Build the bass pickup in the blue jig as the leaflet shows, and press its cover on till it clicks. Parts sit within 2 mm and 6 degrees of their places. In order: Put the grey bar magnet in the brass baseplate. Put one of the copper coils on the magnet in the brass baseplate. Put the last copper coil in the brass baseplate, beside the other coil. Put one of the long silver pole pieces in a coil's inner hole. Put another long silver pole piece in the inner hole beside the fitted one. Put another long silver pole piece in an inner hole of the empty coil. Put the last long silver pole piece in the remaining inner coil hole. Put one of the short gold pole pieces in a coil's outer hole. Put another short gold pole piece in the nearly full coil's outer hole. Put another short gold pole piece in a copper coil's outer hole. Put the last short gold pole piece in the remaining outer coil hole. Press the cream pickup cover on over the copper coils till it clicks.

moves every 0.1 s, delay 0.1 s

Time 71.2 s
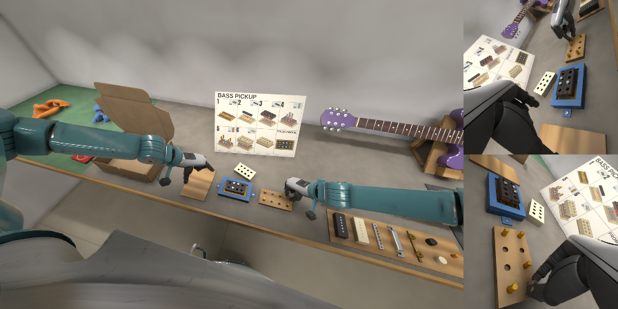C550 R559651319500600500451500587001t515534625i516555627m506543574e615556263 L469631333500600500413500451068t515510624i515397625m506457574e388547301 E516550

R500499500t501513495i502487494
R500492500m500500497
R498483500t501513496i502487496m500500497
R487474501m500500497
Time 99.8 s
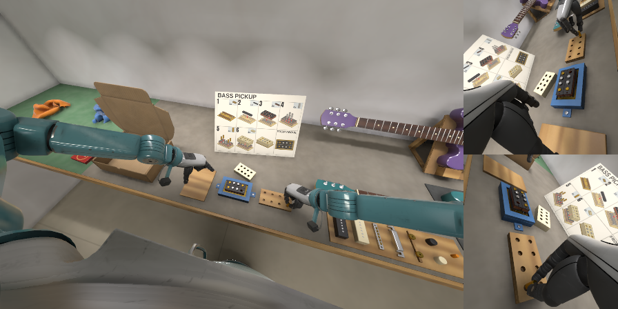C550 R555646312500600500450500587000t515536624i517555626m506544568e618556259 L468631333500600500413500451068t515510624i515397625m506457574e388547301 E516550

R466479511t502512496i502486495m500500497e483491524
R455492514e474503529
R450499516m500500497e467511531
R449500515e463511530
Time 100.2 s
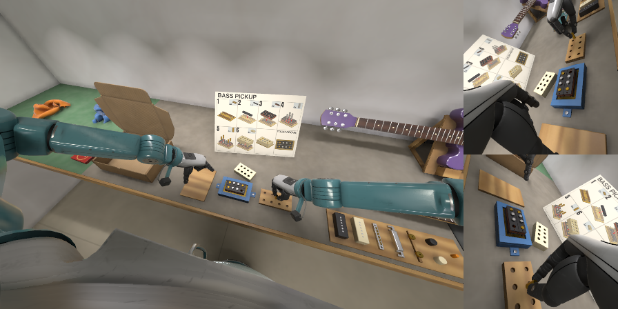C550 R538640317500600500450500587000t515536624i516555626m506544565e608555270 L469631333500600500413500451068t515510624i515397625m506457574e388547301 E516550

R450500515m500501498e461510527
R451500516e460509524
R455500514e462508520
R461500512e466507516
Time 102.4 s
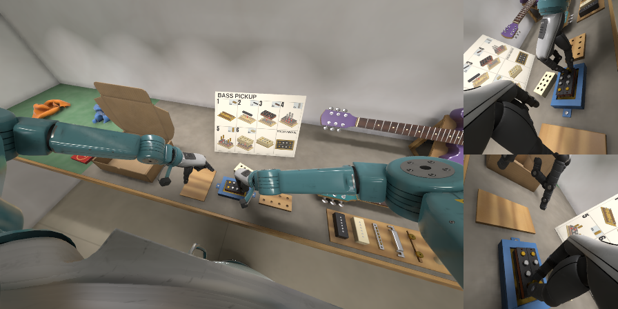C550 R510645326500600500450500587000t515536624i516555626m506545564e584563283 L468631333500600500413500451068t515510624i515397625m506457574e388547301 E516550

hold
R501501500
R501502500
R501503500
R500503500t502509497i502490496m500500499
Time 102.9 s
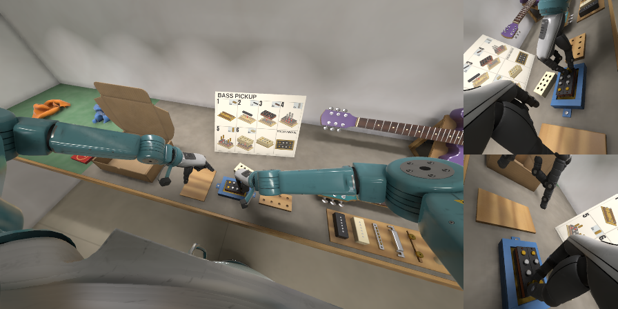C550 R510645326500600500450500587000t515536624i516555626m506545564e584563282 L468631333500600500413500451068t515510624i515397625m506457574e388547301 E516550

R500502500t501503499i501496499m500500499
Rt500499500i500501500m500500501
Rt500499500m500500501
Rt500498500i499502500
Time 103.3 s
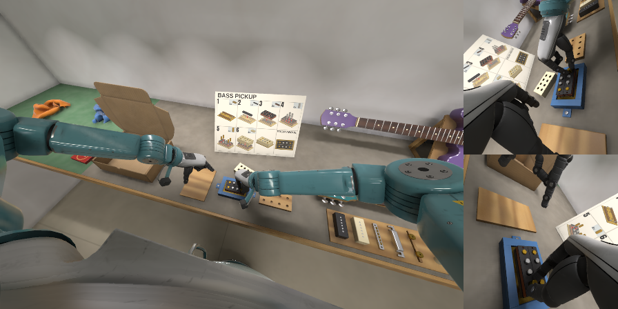C550 R510646326500600500450500587002t515534624i516556626m506545564e584564282 L468631333500600500413500451068t515510624i515397625m506457574e388547301 E516550

Rt500498500i499502500
Rt500496500i499506499m500499501
Rm500499505
Rt500499500m500500504
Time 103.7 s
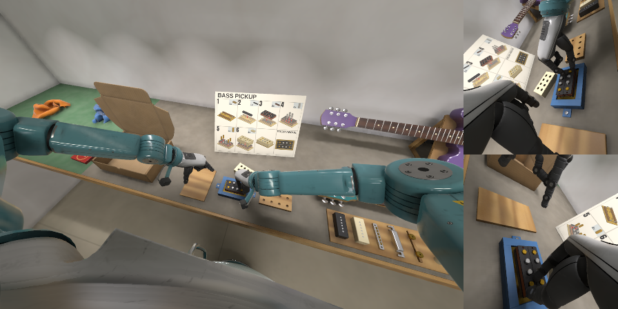C550 R510646326500600500450500587007t515530624i516561625m507544566e584564282 L468631333500600500413500451068t515510624i515397625m506457574e388547301 E516550

Rt500501500m500500504
R500499500m500501504 L501500501t500495501i500503501
R500493500m500500502 L507500503500499500500t500489501i500508501
R501485500m500500502 L516500507500497500500t500492501i500509501
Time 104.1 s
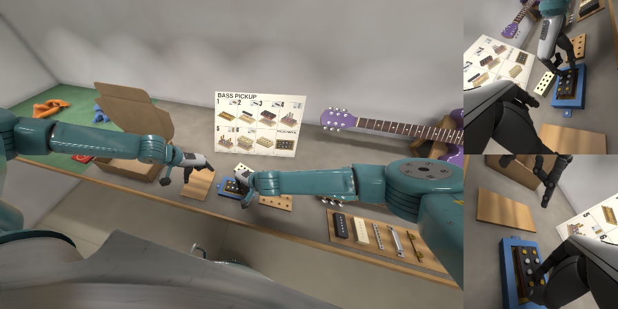C550 R511645326500600500450500587008t515531624i515563625m507545571e584563282 L470631333500600500413500450061t515505625i515401626m506457574e389547301 E516550

R508474497m500500502 L530500512500493500500t500495501i500504501m500500499
R516467492e522474498 L541501517500490500500t500501499i500499499m500499500
R529471486m500500502e532475491 L548500520500489500500t500498499i500502499m500499500
R539483481e538482483 L550500522500488500500i500501499m500500501
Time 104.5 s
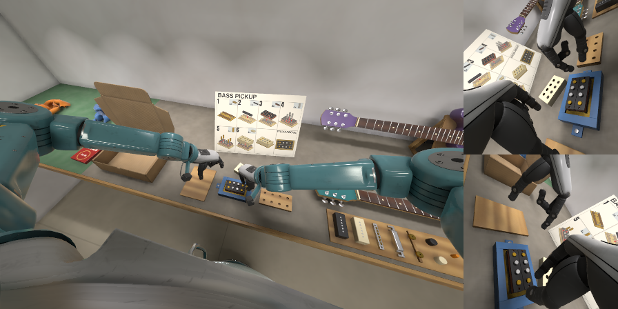C550 R515634323500600500450500587007t515531624i515563625m507545572e590557282 L483631338500600500419500441055t515501625i515405626m506456574e397551308 E516550

R543493479500501500500e540489477 L550500521500488500500t500497500i500503500
R541498480m500499501 L550500521501488500500t500493501i500507501m500501499
R531500485 L547504520501487500500t500499500i500502500m500500499e550512515
R520500491 L543510519501487500500t500495500i500504500e549513510
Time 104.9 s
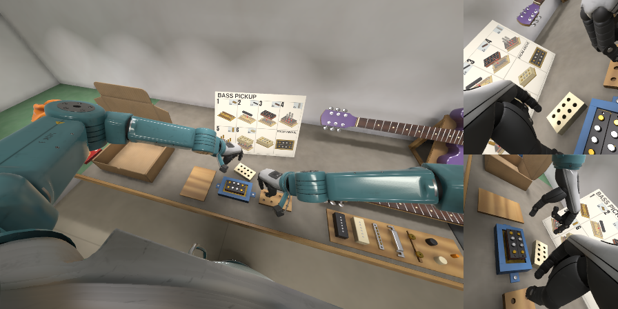C550 R533631315500600501451499587007t515531624i515563625m507544574e608551271 L506632348499600500433499426046t515495625i515411626m506457574e422558319 E516550

R510500496 L532524514500492500500t500502500i500498500e540519503
L519537508t500502500i500498500e528524497
L507535504m500500501e516521495
R499500500 L501525502e506514495
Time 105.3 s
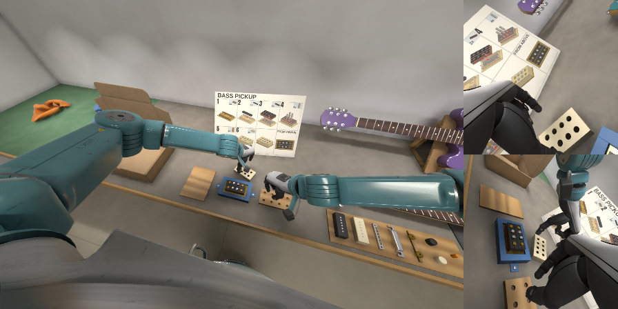C550 R536631313500600500451500587007t515531624i515563625m507543574e610551269 L516643352499600499438499421048t515496625i515410626m506456574e434564320 E516550

L499512500e502507497
Le500502499
L500500500
hold
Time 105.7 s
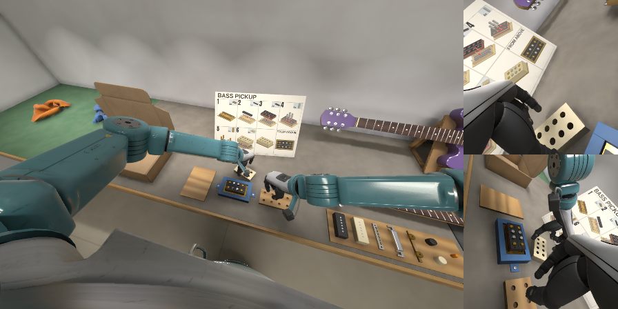C550 R536631313500600500451500587007t515531624i515563625m507543574e610551270 L516647353499600500438499422049t515497625i515409626m506456575e436568318 E516550

L500501500
L500504500
L500508500
L500510500
L500511500t500498500i500501500
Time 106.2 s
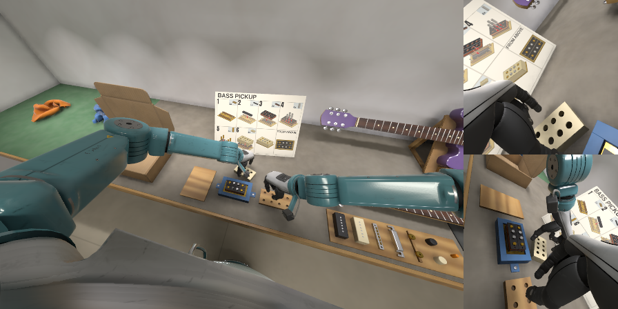C550 R536631313500600500451500587007t515531624i515563625m507543574e610551270 L516649353500600499438499422049t515497625i515409626m506456575e437569318 E516550

L500510500t500493500i500507500
L501508500t500489500i500510500
L501504500t500490500i500510500
L500501500t500490500i500510500
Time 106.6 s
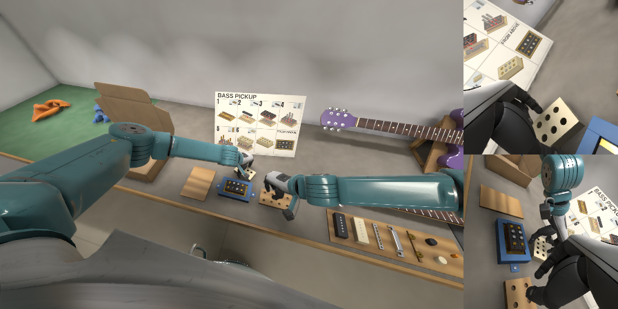C550 R536631313500600500451500587007t515531624i515563625m507543574e610551270 L516653353499600499438499422037t515489625i515417626m506456575e438571317 E516550

Lt500491500i500511500
Lt500502500i500501500
Lt501495499i501508499m500500498
Lt501486498i501515497m500500497
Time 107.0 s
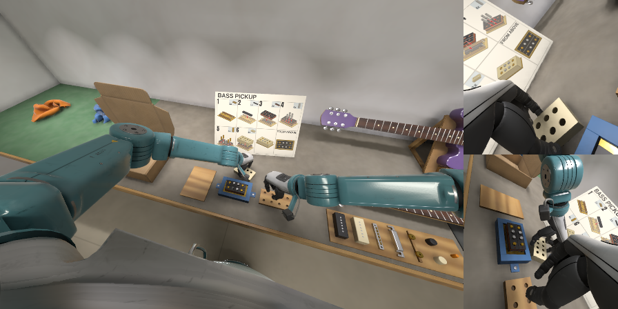C550 R536631313500600500451500587007t515531624i515563625m507543574e610551270 L516653353500600500438499422032t515486625i515422626m506456574e438571317 E516550

Lt501479496i502520495m500500497
Li502519496m500500497
Lt501477495i502521495m500500497
L500499500m500500497
L500493500m500500497
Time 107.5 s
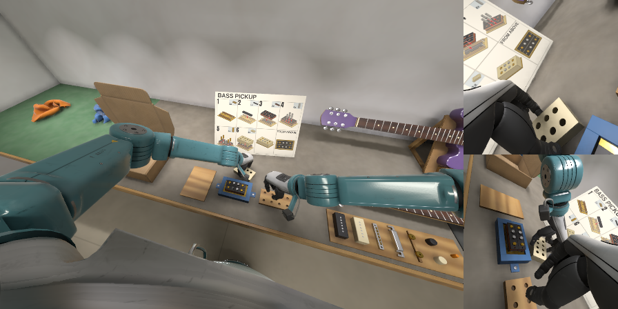C550 R536631313500600500451500587007t515531624i515563625m507543574e610551270 L516653353499600500438499422030t515485624i515424625m506456570e438571317 E516550

L500483500
L500468499t501478496m500500497e491481507
L499458498500499500500e488475509
L495461491500495500500m500500497e486479506
